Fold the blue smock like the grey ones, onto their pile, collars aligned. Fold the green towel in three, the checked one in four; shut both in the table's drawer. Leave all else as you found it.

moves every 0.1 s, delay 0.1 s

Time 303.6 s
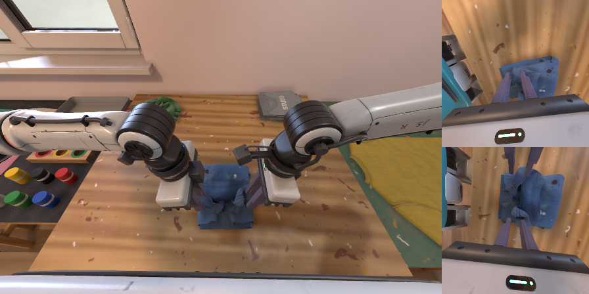C551 R519604291482598500501500600025e604520286 L485604289518598500501499600027e398545292

R516479497 L482479498
R516482498 L483483499
R513487499 L487487500
R510491500 L491490499500500501503
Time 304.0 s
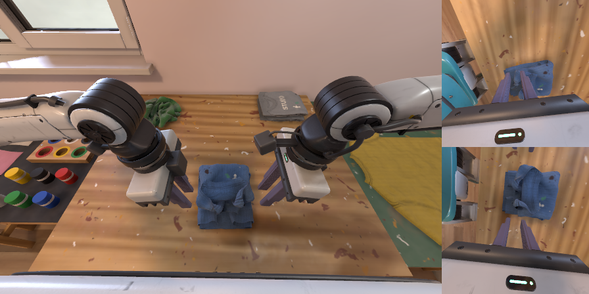C550 R527594290482598500501500600029e613517278 L477594288518598501501499600027e390540287

R505495500 L495495499
hold
hold
hold
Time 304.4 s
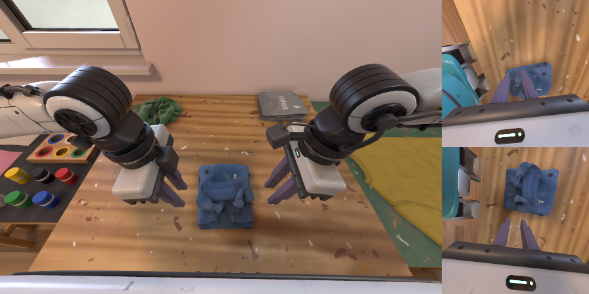C550 R529592290482598500501500600029e614516277 L475592288517598501501499600030e389539286

hold
hold
R497502505500500501497 L502502505500500499496
R494503511500500501492 L504503510499500499491
R492505516500500501500 L506504514499500498500
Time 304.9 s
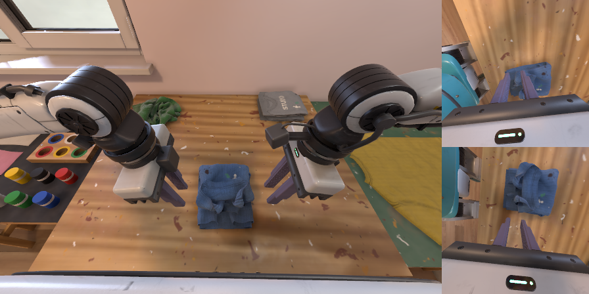C550 R528593290482598500501500600029e614517277 L475593289518598501501499600030e389539286

R490506518500500502487 L508505517500500498486
R489507518500500502500e491502509 L508506518500500498500
R489506519500500502494e490501509 L508506517500500498494
R489506519500500502500e490503509 L508506517500500498500
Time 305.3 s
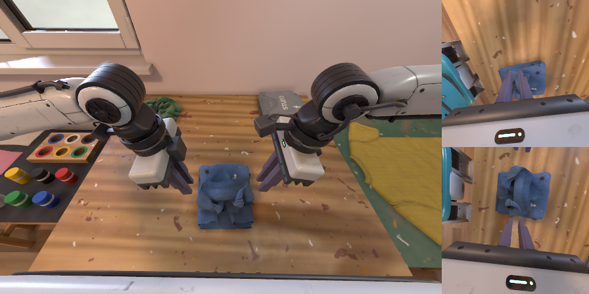C550 R523595299480598500501500600010e609518282 L479595297521598499501501600010e391542288

R489506519500500502500 L508505518500500498497
R490506519501500502500 L508505518500500498500
R489507519501500502496 L509506517501500498500
R489509517 L509508516e508501505
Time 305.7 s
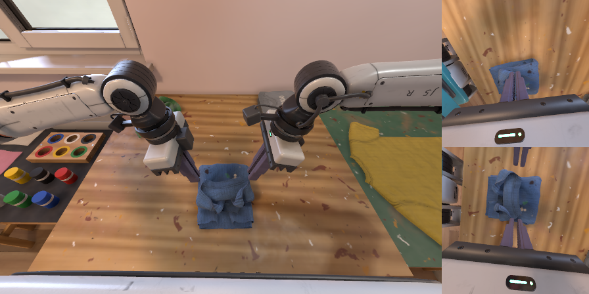C551 R519597306477597500501500600010e606519285 L482597303523597499501501600005e393543289

R489511516500500501495 L509510515500500499495
R490513514 L510512514
R490514512 L508514511
R493517507 L506516506
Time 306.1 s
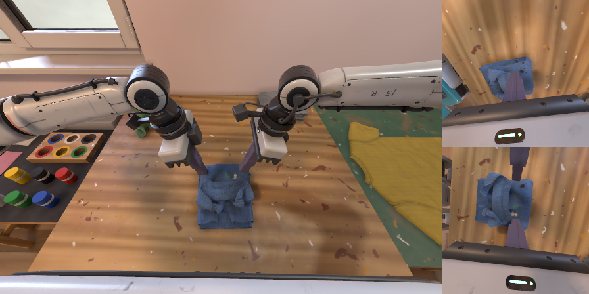C551 R514602313476597499501501600000e601523289 L486601310524597499501501600000e397545291

R497518500 L503518500
R500514491 L501514492
R501507484 L499508485
R501503480 L499504482
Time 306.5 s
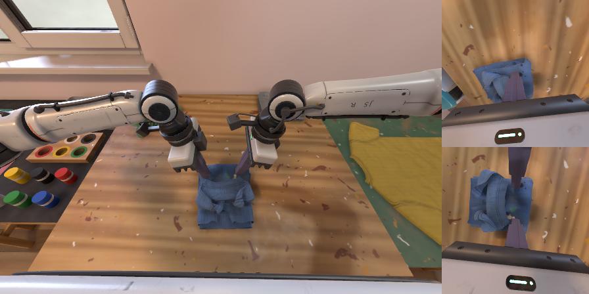C551 R512609313476597499501501600000e598526291 L488608310524597499501501600000e399548291

R500501478 L499502480
R501501478e503494497 L500502479
R501501478e504495497 L500502479
R502500477 L499501479
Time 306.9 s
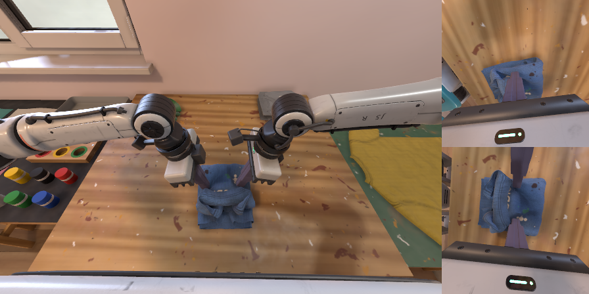C551 R513610304476597500501500600000e601525290 L487609302525597499501500600000e397549290

R501500477 L499501479
R501501477 L500502479
R501501478 L501502480
R502501481 L501501483
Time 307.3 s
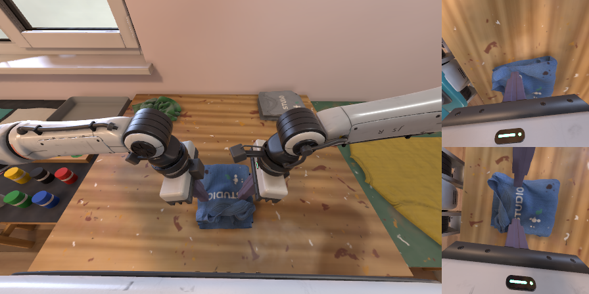C550 R513610294476597500501500600000e602525289 L487610292525597499501500600000e396550289

R502500486 L501501486
R501500492 L501500492
hold
hold
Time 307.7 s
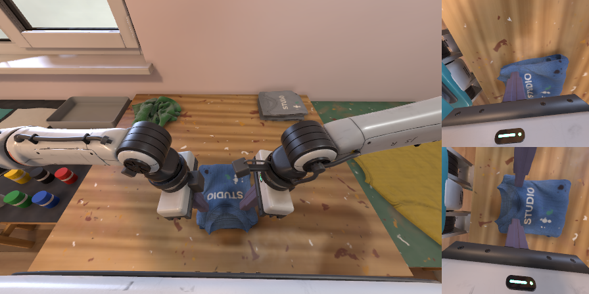C550 R514610288476597500501500600000e603525288 L488610287525597499501500600000e396551289

hold
hold
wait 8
R499495501500500500510 L498495500500500500510e497494500
R499489501 L496489500e496490500
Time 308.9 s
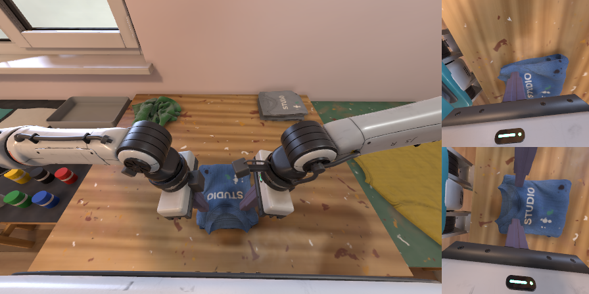C551 R514611288476597500501500600000e603525288 L488610287525597499501501600000e396551289

R499484502 L493483500
R498482503500500500523 L488479501500500500512
R493486507500499498500 L478479503500500501500
R487491511500499495525 L470482505500500502507
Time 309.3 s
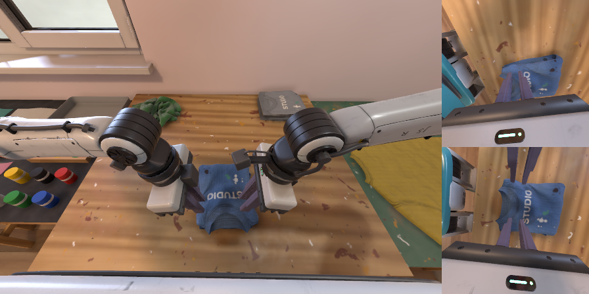C551 R513604289476597500501500600031e603522287 L484603287525597499501500600017e393546288

R484495513500499494500e471488515 L465484506500500502500
R484496514501499495521 L463485507500500502508
R484498513501500495500 L463487506500499502500
R482501512500500495512 L463489506500499503509
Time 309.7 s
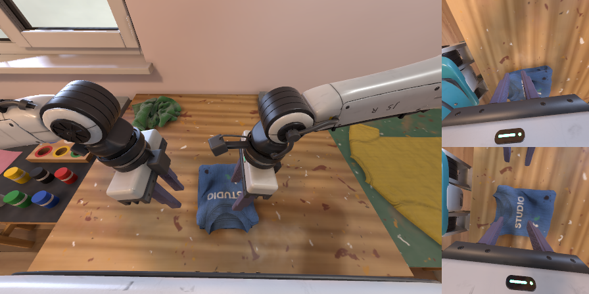C551 R507601294483599500499500600075e592517293 L470596289522597500501500600032e381541278

R480505510500500495500 L461492506500500504500
R480507507500500495509 L461494505500500504505
R482507505500500496500 L465496504500500504500
R485506505501500497504 L471497504500500503503
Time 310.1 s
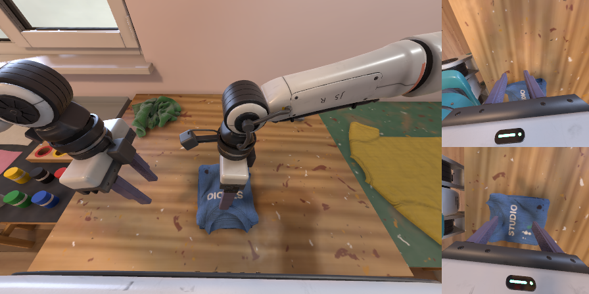C551 R498603298492600499499501600096e575517299 L451591292517599500500500600046e370537263

R489505504501500498500 L479498503500500502500
R492504503 L485499501500500502500
R496502501 L492499501
R499500500500500500500
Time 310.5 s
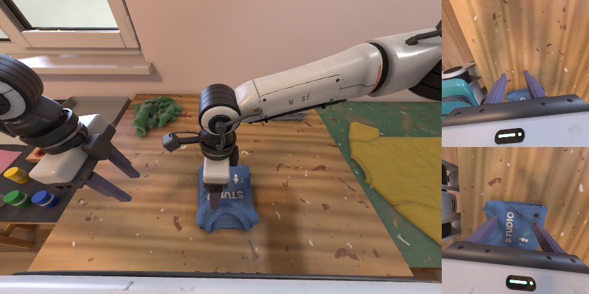C550 R494605300495600500499500600100e570518300 L443591293515599500500500600049e368537258

hold
hold
R500506500
R500512500500499499500
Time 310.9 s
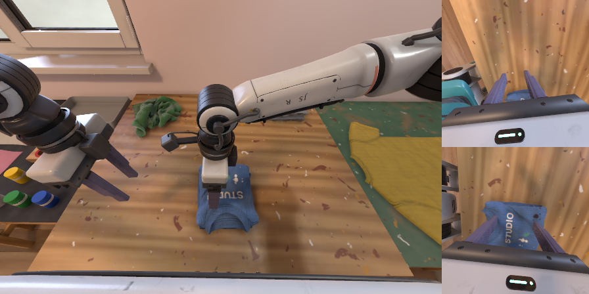C550 R493605300495600500499500600100e570518300 L442591293514599500500500600049e367537258

R500517500
R500519500500500499500
R501518501
R501513500
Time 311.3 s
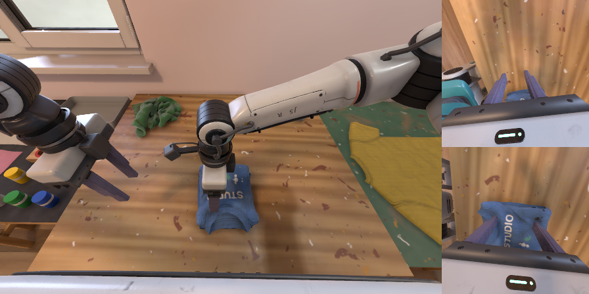C550 R493613300496600500498500600100e568522301 L442591293514599500500500600049e367537258

R500507500
hold
hold
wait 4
R500502500
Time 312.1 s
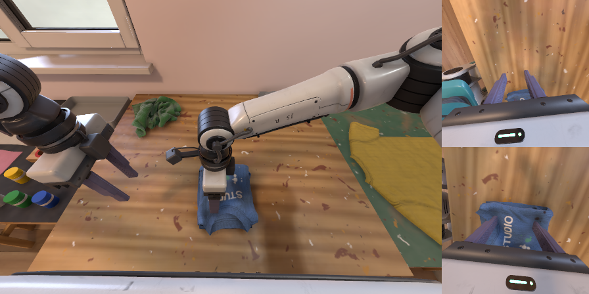C550 R493615300496600500499500600100e567523301 L442591293514599500500500600049e367537258

hold
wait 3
R500502499
hold
R501501499500501500500
